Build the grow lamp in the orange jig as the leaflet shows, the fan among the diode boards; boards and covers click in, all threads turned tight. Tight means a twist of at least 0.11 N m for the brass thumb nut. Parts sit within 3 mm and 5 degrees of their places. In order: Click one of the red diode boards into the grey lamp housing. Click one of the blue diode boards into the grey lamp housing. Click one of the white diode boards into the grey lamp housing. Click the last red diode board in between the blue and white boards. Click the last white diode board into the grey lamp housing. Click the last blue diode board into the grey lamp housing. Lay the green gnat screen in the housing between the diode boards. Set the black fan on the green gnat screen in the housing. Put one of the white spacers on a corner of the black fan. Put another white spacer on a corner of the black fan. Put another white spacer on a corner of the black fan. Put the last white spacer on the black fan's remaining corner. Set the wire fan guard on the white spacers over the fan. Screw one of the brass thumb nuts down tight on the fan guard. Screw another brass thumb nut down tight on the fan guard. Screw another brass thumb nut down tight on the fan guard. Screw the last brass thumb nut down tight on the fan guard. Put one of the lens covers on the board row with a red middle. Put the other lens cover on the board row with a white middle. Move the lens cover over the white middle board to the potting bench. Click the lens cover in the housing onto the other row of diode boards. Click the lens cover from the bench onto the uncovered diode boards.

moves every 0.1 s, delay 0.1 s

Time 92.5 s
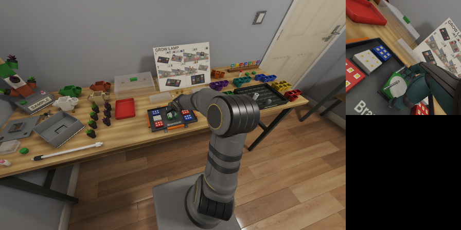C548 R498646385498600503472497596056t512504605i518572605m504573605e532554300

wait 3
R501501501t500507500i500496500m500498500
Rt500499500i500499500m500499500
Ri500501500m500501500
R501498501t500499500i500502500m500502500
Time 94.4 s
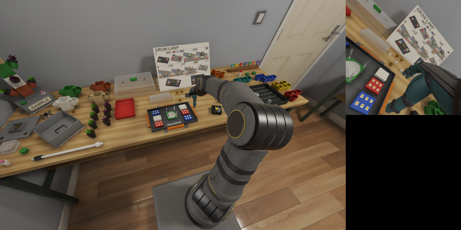C548 R534623390499600501491499600074t512496604i518582605m503582605e542552290

R561500510500510499500
R561501510499510500500
R560502509499509500500
R557504509499509500500e523512510
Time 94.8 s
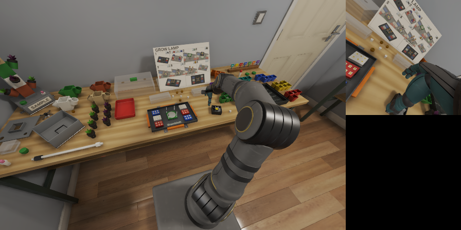C548 R556623394499600500504500600074t512496604i518582605m503582605e549554293

R547508507500507500500
R534512506500506499500
R519510503
hold
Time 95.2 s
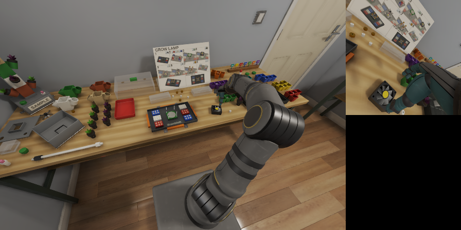C548 R570627396500600500511500599074t512496604i518582605m503582605e555558296

hold
hold
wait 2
R499500501
hold
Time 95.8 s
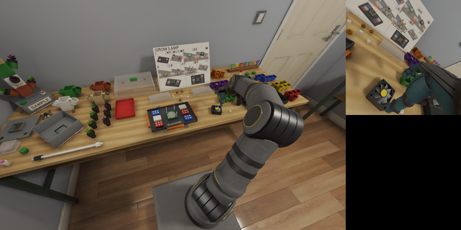C548 R571627396500600500511500599074t512496604i518582605m503582605e555558296

R499500501
hold
hold
R499514500
R499530500
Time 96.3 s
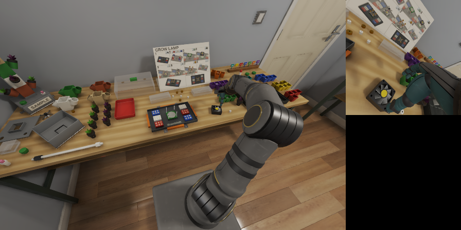C548 R570628396500600500511500599074t512496604i518582605m503582605e555558297

R499542500
R499543500
R499536500
R499526500
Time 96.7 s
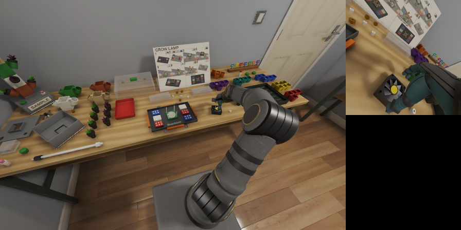C548 R570643396500600500511500599074t512496604i518582605m503582605e557561301

R500513500
R500505500
hold
hold
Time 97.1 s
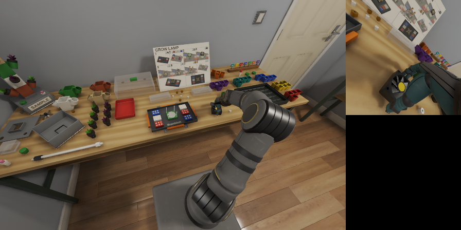C548 R570646396500600500511500599074t512496604i518582605m503582605e558562302

R501500500500501501500t501503500i500498500m500497500
R501501500t501509500i500492500m500492500
Rt500512500i500488500m500488500
Rt500512500i500489500m500488500
Rt500503500i500499500m500499500
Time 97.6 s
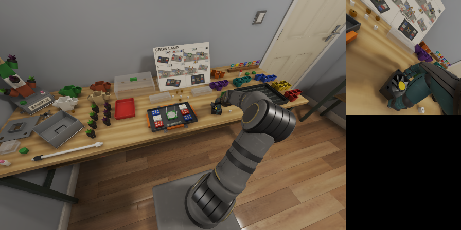C548 R570647396499600500512500599057t513504604i518573605m504573605e558562302

Rt500509500i500497500m500500499
Rt501516499i499493500m500498499
Rt501517499i499491500m500495499
Rt501517499i499488500m500492500
R500497500t501517499
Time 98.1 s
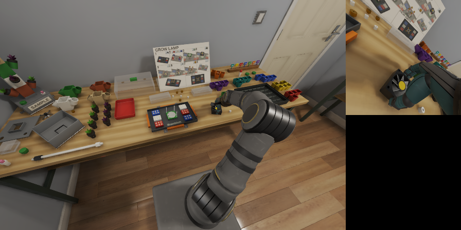C548 R570647396499600500512500599055t513506604i517574605m503575605e558562302

R500485500
R499469500m500493499
R495452500500499500500
R489444498500498500500
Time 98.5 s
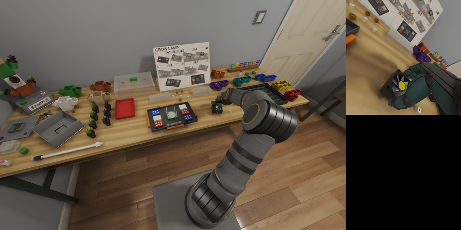C548 R570640396499600500512500599055t513506605i517573606m503573605e556560299

R474447496500496500500
R459458493500493500500
R445474492499491500500
R439488490499490500500
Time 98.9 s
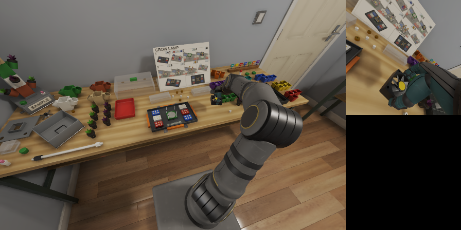C548 R560622394499600500506500600055t513506605i517573606m503573605e548554293

R436496490499490500500
R435499489500489500500
R435500490500489500500
R435500490500489500500e487496495
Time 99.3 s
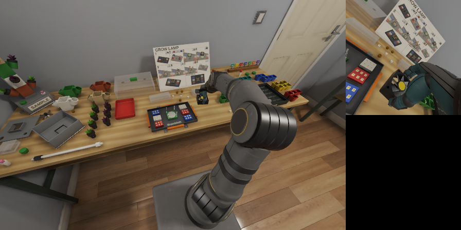C548 R536620390500600500493500600055t513506605i517573606m503573605e540551289

R436500490500490500500
R436501489500490501500
R437504489500490501500t500518498i500489499
R443508491500490501500
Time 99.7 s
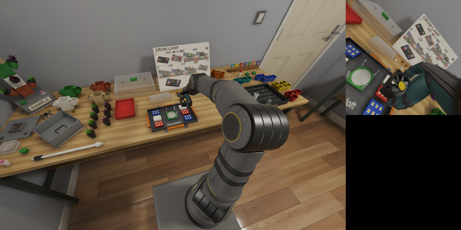C548 R512621386500600500480500598055t513506605i517573606m503573605e536550288

R459516494500493500500
R477522496499496500500
R491519499
R497511500
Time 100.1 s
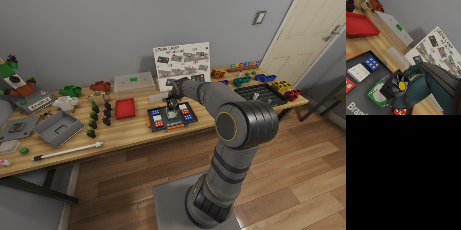C548 R498627384500600499472501596055t513506604i517573605m503573605e535551292

hold
hold
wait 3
R502499500
hold
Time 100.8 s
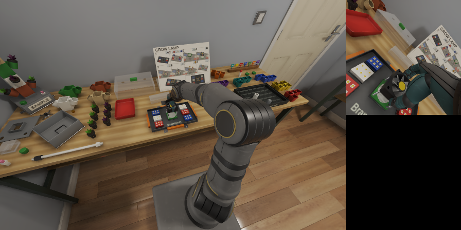C548 R498629384500600499472501596055t513506604i517573605m503573605e535552293

hold
hold
R500501502501500500500
R499503503
R499503502501499500500
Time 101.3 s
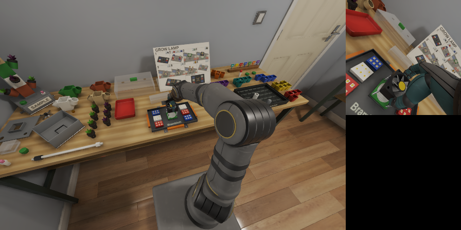C548 R498629384500600500472500596055t513506604i517573605m503573605e535552293

R500503501
R500503500
R500503500
R500503500
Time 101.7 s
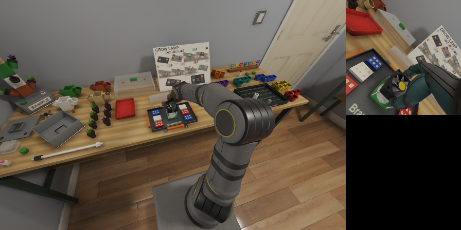C548 R498630384500600501471499596055t513506604i517573605m503573605e535552293

R501503500
R501503501
hold
R500500501
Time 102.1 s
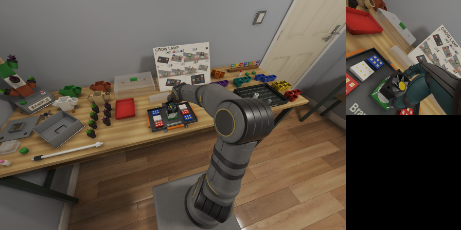C548 R498631384500600500471500596055t513506604i517573605m503573605e536552294

hold
hold
R500507500
R500516500
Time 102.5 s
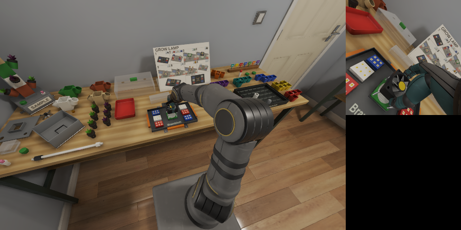C548 R498631384500600501471499596055t513506604i517573605m503573605e535552294

R501523500499501500500
R501524500
R500520499
R500514499
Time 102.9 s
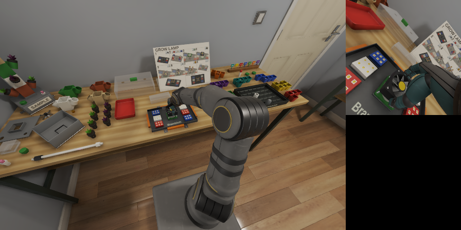C548 R498638384500600500472500596055t513506604i518573605m503573605e535553297

R500507500
hold
hold
hold
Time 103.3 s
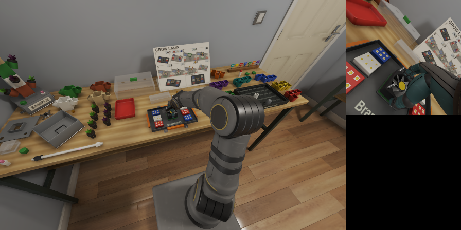C548 R498642384500600500472500596055t512506604i518573605m503574605e535554299

R501500500t500513500i500492500m500495500
R501501500t500505500i500497500m500498500
R501500500t500499500i500501500m500501500
R500498500t500499500i500501500m500501500
R500488500t500498500i500502500m500502500
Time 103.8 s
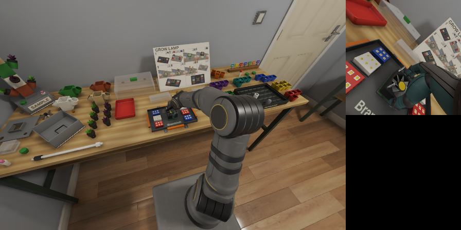C548 R498642384500600500472500596058t512504604i518574605m503575605e535554299

R500476500t500498500i500502500m500502500
R500464500t500494500i500506500m500506500
R500458500t500490500i500510500m500511500
R500461501m500509500
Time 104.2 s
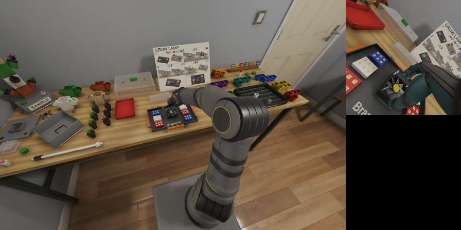C548 R498635384500600500472500596063t512502604i518577605m503577605e535553295

R500468501m500505500
R500481500
hold
R500498500
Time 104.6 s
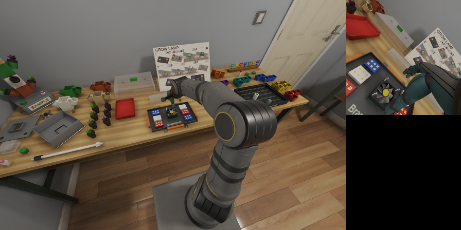C548 R498623384500600500472500596080t512493604i518586605m503586606e534551290

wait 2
Rm500499500
Rt501499500i499501500m500486498
Rt501498499i497502499m501464487
Rt501497499i496503499m502455467
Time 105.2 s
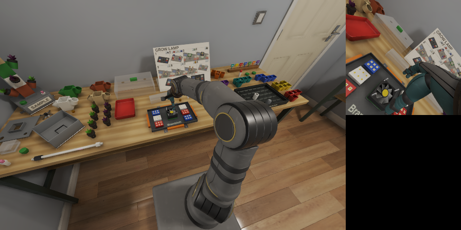C548 R498623384500600500472500596077t513493604i517586605m503578605e534551290

Rt500497499i496502499m502466461
Rm501484469
hold
hold
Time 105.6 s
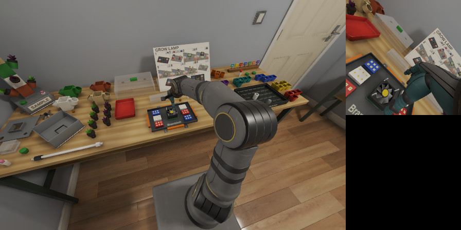C548 R498623384500600500472500596061t513490603i513589604m505537565e534551290

hold
R503492511500499500500t500510501i500495501
R505485522500497500500t500515501i500489501e513507518
R509484538500494500500t500515501i500489501
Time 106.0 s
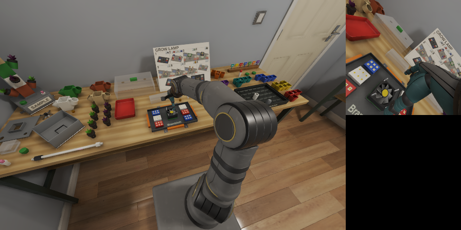C548 R499621386500600500471500596055t513494604i513586605m505537563e536552293

R512489550500493500500t500512500i500488500
R513495557501492500500t500513500i500487500
R513499557501492500500t500514500i500487500
R511500549501493500500t500513500i500487500
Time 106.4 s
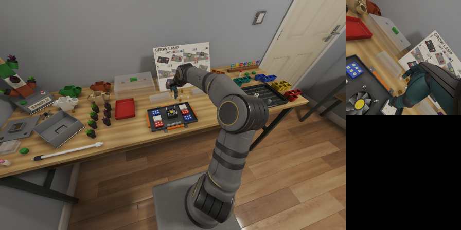C548 R502617404500600500463500593031t513510605i513570605m505537563e542562310

R509500538501495500500t500499500i500499500
R505500523501497500500t500504499i500494499m500500498
Rt500500499i500497500m501500500
Rt500503500
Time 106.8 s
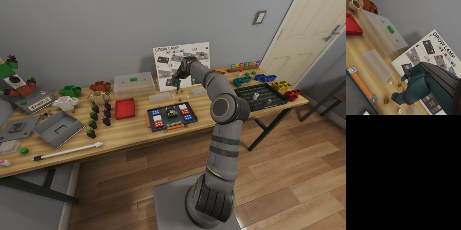C548 R505618416500600500457500590020t513517604i513563605m505537562e542571319

Rt500503500i500497500m500500501
Rt500505499i500495499m500500499
Rt500501500i500498500m499500500
Rt500502500i500497500 B505499501
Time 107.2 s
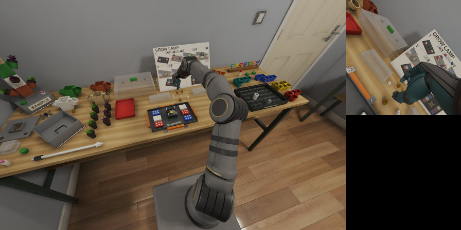C548 R505618416500600500457500590014t513521604i513558605m505537562e542570319

Rt501507499i501492499m500500498 B518497503
Rt500501500i500499500m501500500 B533495506
R500502504t499498501i499502501 B540495507
Rt499496501i499505501m500500501 B536495506
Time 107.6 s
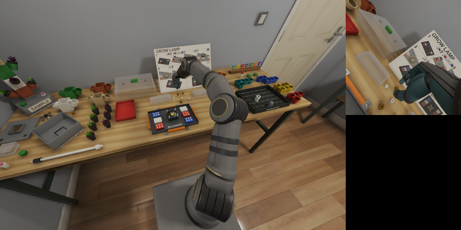C548 R505618417500600500457500590008t514524603i514554605m505536561e541570322

B522497503
hold
hold
hold
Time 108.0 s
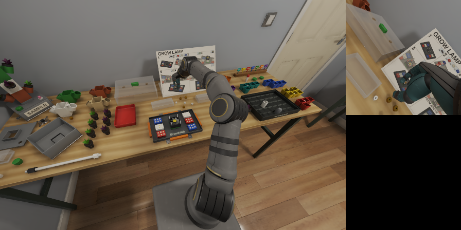C548 R505618416500600500457500590014t513521604i513558605m505536562e542570318

hold
hold
hold
R500502500
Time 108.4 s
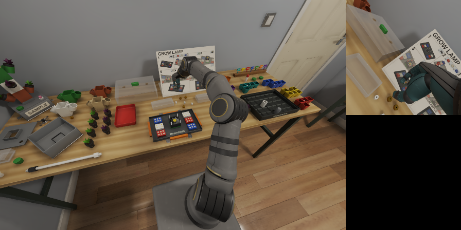C548 R505618416500600500457500590014t513521604i513558605m505536562e542570319

R501514499
R502530499
R502546498
R502555498
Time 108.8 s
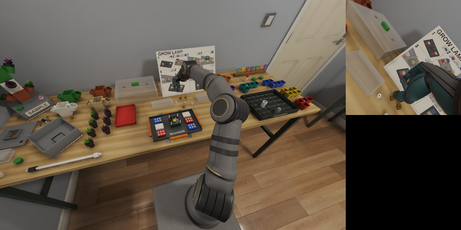C548 R506624416500600500457500590014t513521604i513558605m505536562e543571319

R501554499
R501548500
R500535500
R500524500
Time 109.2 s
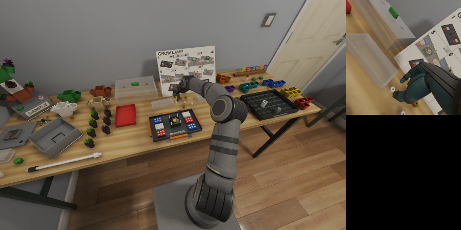C548 R506645416500600500457500590014t513521604i513558605m505536562e544575322

R500512500
hold
hold
hold
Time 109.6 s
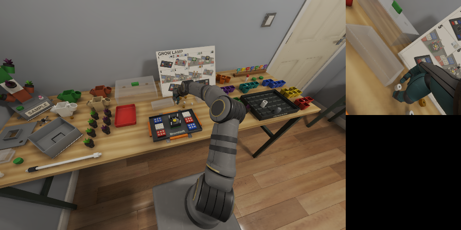C548 R506648416500600500457500590014t513521604i513558605m505536562e544576323

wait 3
R500499499
hold
hold
R500500500
hold
hold
R500501500t500506500i500495500
R501502500499500501500
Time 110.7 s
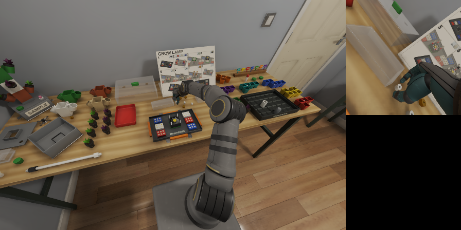C548 R506648416500600500457500590014t513521604i513558605m505536562e544576323

Ri500494500
Rt500505500i500494500
Rt500504500i501494500
Rt500504500i501494500
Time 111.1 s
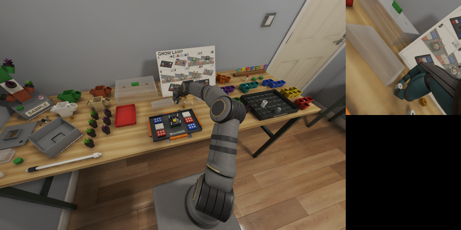C548 R506649416499600499457500590004t513527605i513551606m505536562e545577323

Rt500501500i501497500
Rt500505498i500495498
Rt501508497i501492497m500500497
hold
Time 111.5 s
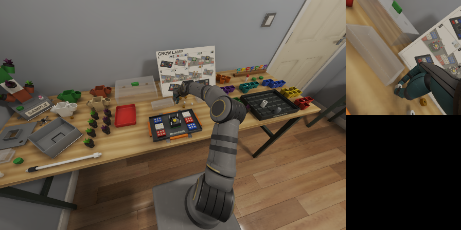C548 R506649416499600499457500590002t513528605i513549606m505536562e545577323

Rt501509498i502492498
R500497500i501492497m500500497
R500485500
R500470500i501491497m500500497
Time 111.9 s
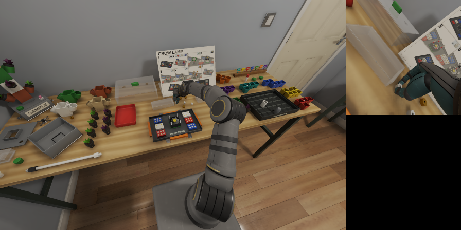C548 R506648416499600499457500590001t513529604i514549606m505537559e544577323

R500454498500499500500
R499445494500497500500
R495447482500492500500m500500498
R492455470500486500500e512481478
